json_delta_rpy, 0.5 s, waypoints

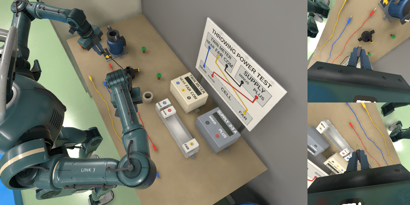R 404 -107 274, 15 -6 -99, -91 37 -16, 11. L 400 276 270, 25 -6 -97, 87 45 20, 11. Base. Camera 286 -529 1031, 23 46 -85, 88 -47 -1

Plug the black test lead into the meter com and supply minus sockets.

{"right": {"position": {"x": -0.4, "y": 0.6, "z": -0.1}, "rotation": {"roll": -0.1, "pitch": 0.0, "yaw": 0.0}, "grip": 0.00}, "left": {"position": {"x": 0.0, "y": 0.6, "z": -0.1}, "rotation": {"roll": -0.1, "pitch": 0.0, "yaw": 0.0}, "grip": 0.00}, "base": {"forward": -0.9, "left": -23.3, "turn_left": 0.0}}
